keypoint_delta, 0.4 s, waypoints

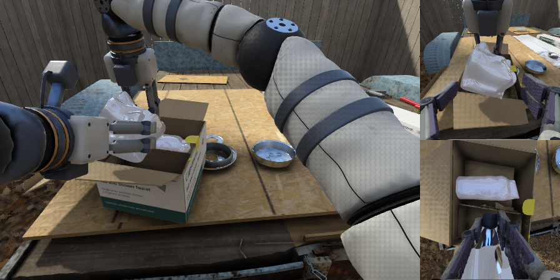R -147 192 476, 2 98 21, 100 0 -10, 28. L -157 167 344, 10 40 91, 99 0 -11, 110. Camera 487, 0 46 89, 100 0 0

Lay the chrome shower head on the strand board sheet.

R500500500509499498491499500 L503495521500498501500498501
